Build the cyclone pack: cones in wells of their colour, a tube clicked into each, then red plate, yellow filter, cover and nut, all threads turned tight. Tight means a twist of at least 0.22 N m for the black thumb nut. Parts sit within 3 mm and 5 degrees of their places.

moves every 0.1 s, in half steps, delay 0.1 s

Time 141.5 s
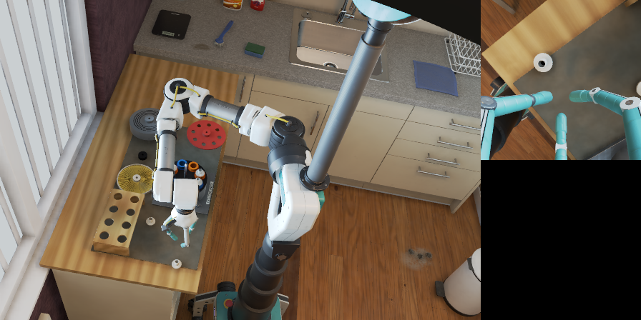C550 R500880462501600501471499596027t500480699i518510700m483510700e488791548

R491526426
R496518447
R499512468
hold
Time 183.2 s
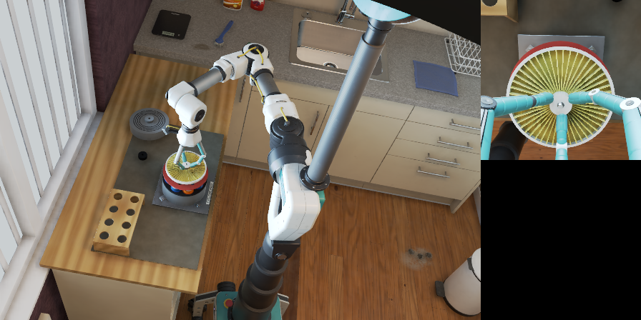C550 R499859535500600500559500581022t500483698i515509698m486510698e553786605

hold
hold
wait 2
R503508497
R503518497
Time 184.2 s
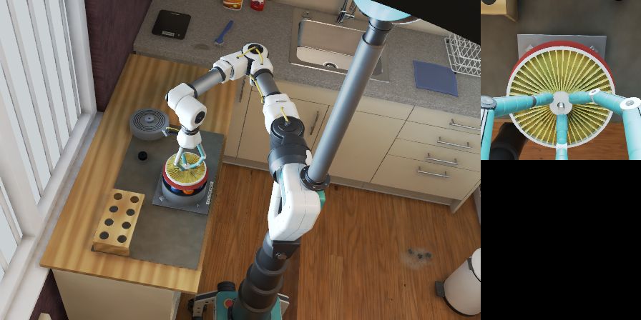C550 R499861535499600500559500581022t500483697i515509697m486510697e553786605

Rt500529488i464478482m536478482
Rt500531488i462477481m537476481
hold
hold
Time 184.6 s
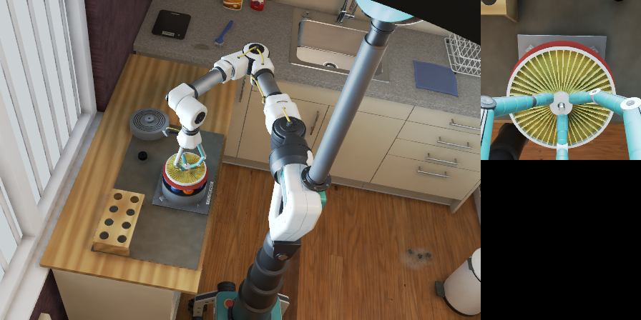C550 R499861535499600500559500581021t500483697i515510697m486510697e553785605

R503506499
R503488499
R503484499
hold
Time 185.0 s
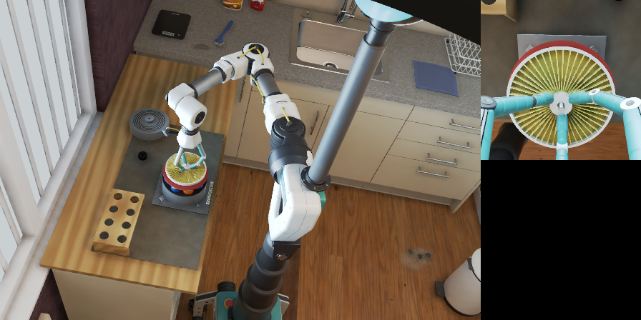C550 R499861535500600500559500581021t500483697i514510698m486510697e553786605

R503486497t500527490i466479483m534478483
Rt500521493i474484488m526483488
hold
Ri474484489
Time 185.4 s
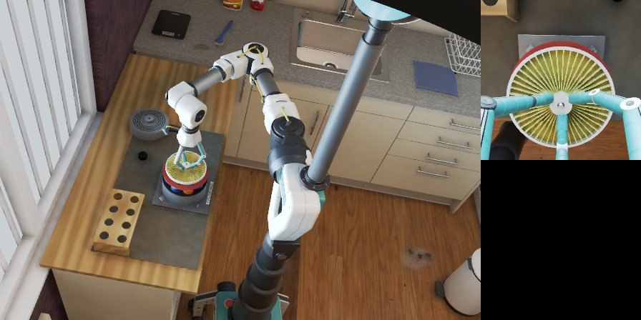C550 R499859535500600500559500581022t500483697i515510698m486510698e553785605

R503498497
R503508497
R503518497
R503524497
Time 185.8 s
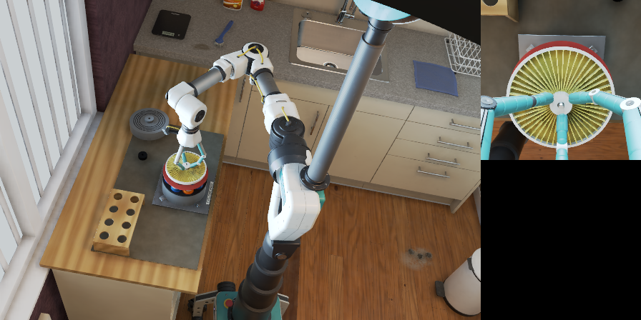C550 R500860535500600500559500581022t500483697i515510698m486510698e553785605

R501526498
R501524498t500523492i472482487m529482487
R501528498t500526490i468480485m532479485
Rt500529488i464478482m536477482
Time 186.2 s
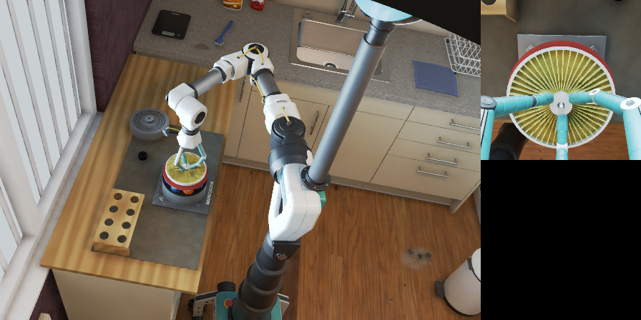C550 R500861535499600500559500581022t500483697i515510697m486510697e553786605

Rt500531488i462477481m537476481
hold
hold
R503506499
R503488499
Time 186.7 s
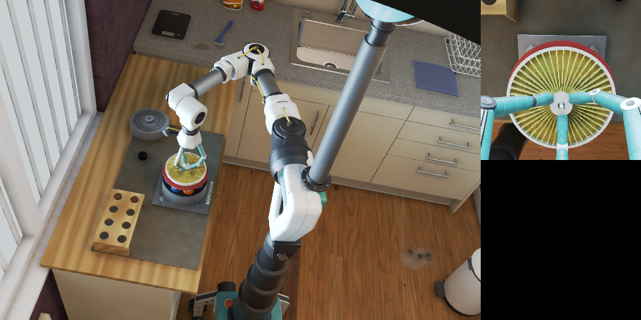C550 R500861535499600500559500581021t500483697i515510697m486510697e553786605

R503484499
hold
R503486497t500527490i466479483m534478483
Rt500521493i474483488m526483488
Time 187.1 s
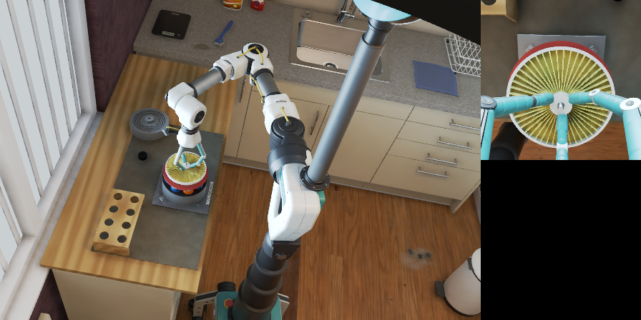C550 R499860535500600500559500581021t500483697i514510698m486510697e553785605

hold
Ri474483489
R503494497i474484489
R503476497
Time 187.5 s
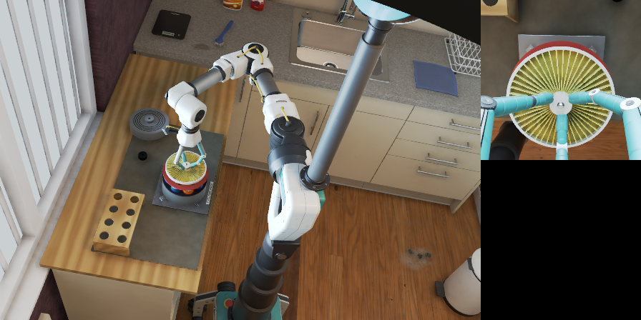C550 R499859535500600500559500581022t500483698i515509698m486510698e553785605

R503452497
R501418498
R501388498
R500364504
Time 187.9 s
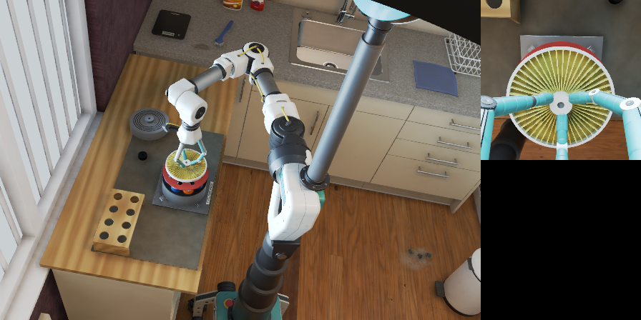C550 R499852535500600500559500581022t500483698i515509698m486510698e552784605

R498350512
R494350532t500525491i469481486m530481486
R489366553t500528489i466479483m534479483
R483422581t500531488i462477480m538477480
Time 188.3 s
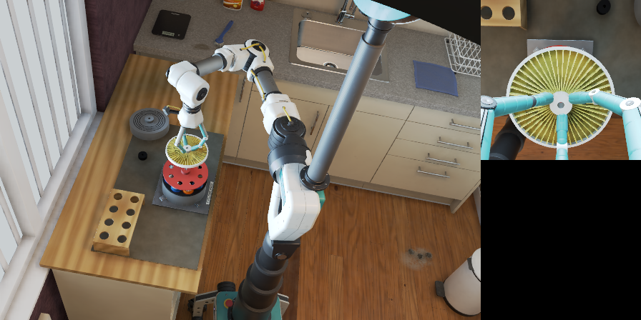C550 R498831538499600500559501581022t500483698i515509698m486510698e551781605

R476484604
R480542616
R487578621m537476480
R501596618
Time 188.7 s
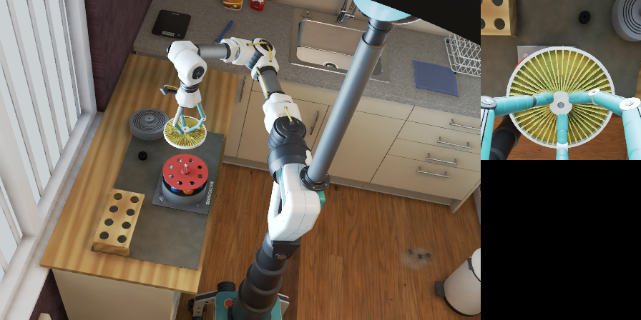C550 R495828553500600499559501581021t500483697i515509698m487510697e562781607

R515604614t500528489i466479482m533478483e611510511
R534606609t500531487i462477479m537476480e617508507
R549606604e617508501
R560608597i462477480
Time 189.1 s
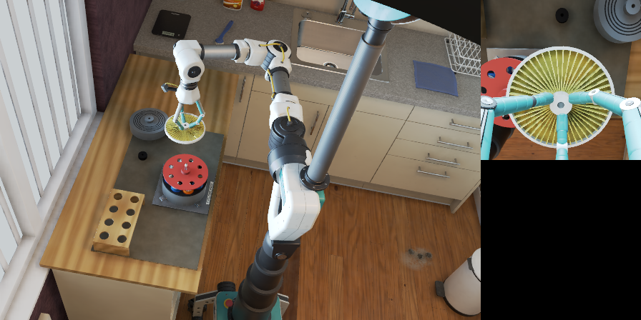C550 R497844570500600500559500581021t500483697i514509698m486510697e578783608

R567612589t500531488
R565620578
R559628565
R548632550e543498493
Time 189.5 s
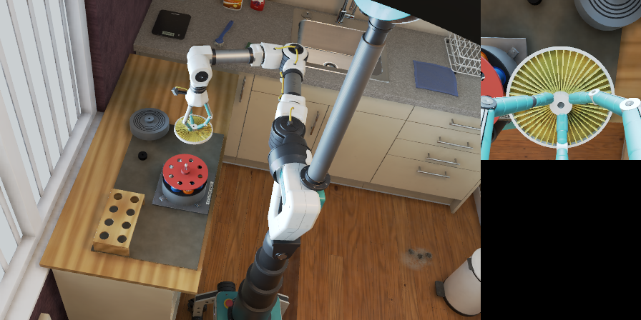C550 R506861584500600500559500581021t500483697i514510698m486510697e593782607

R537634537e525502496
R525622524
R518606515
R511580506
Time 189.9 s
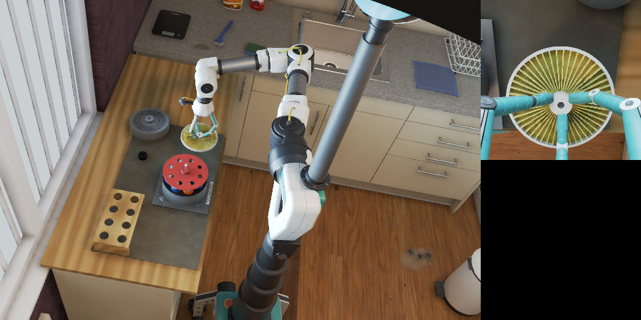C550 R511881590500600500559500581021t500483697i514510698m486510697e595782607

R506560502
R503542499t500527489i466478482m534478483
R503532499t500521493i474483488m526483489
R501522496
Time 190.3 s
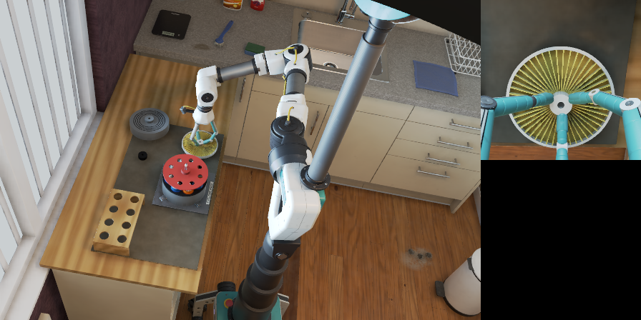C550 R512891591500600500559500581021t500483697i515509698m486510697e592782607

R501516496
R501508496
hold
hold
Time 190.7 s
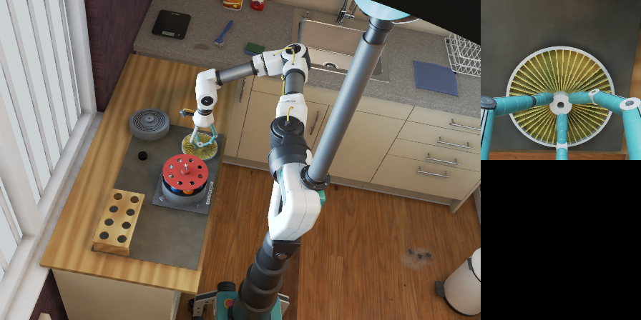C550 R512894591500600500559500581022t500482698i515509698m486510698e591782607

hold
Rt500511497i486491495m514491495
Rt500501500i500500501m500500501
Rt500499500i501501500m499501500
Rt500499500i501501500m499501500
Rt500498499i501501499m499501499
Rt500498500i502501500m498501500
Rt500492500i508504500m492504500
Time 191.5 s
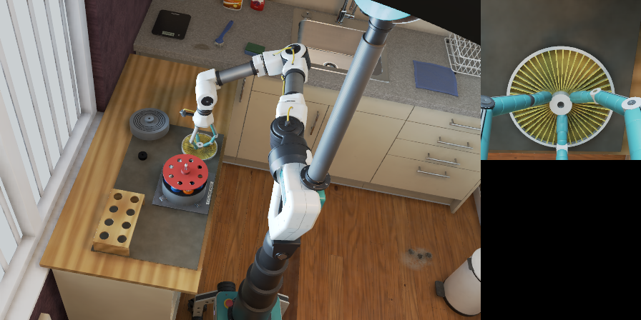C550 R512894591500600500559500581028t500479698i517511698m484512698e591782607

Rt500493501i510505501m489504501
Rt500494501i510505501m489504501
Ri507503501m491503501
R501490498i505502502m494502502
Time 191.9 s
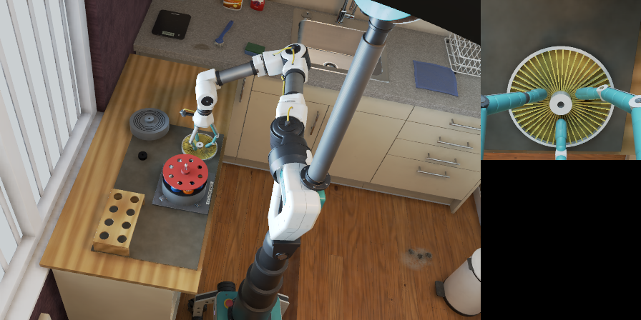C550 R512894591500600500559500581047t500472699i527516699m473515699e591782607

R501472498t500501500i501500501m498500501
R493450485t500509498i488493497m513493497
R482426463t500518495i475486492m526486492e500506500
R468412437t500497501i499500500m500501500
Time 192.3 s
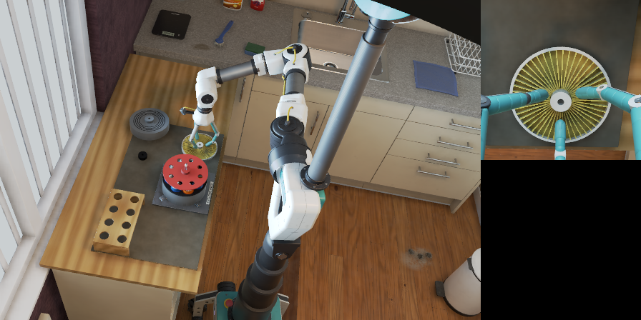C550 R511888590500600500559500581025t500481697i517509696m483509696e592782607

R456406417m491505503
R452404405
R455402398i505503501
R463402392t500499500
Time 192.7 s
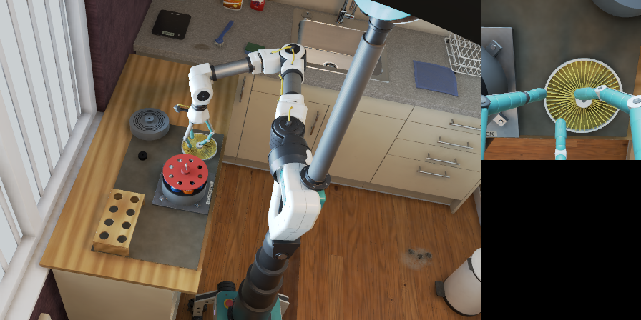C550 R504874577500600500559500581045t500471699i525514699m475514699e586783608

R475402388
R488404384
R498408380
R503420377
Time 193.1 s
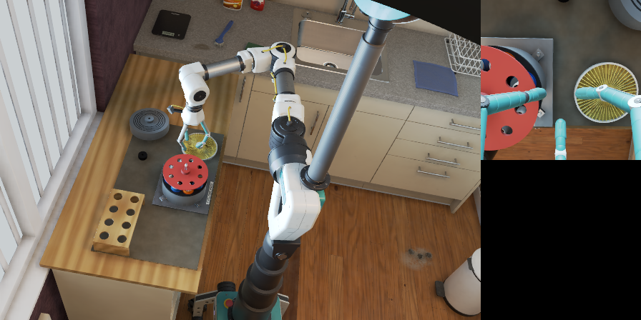C550 R501860560499600500559500581046t500471699i525515699m475514699e575783608

R504440375
R501464383
R496486396
R495502417
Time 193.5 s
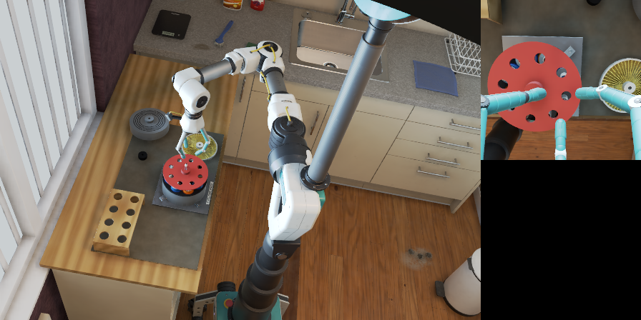C550 R501853543500600500559500581046t500471699i525515699m475514699e561784607

R495508438
R498508459
R500506477
R500502487
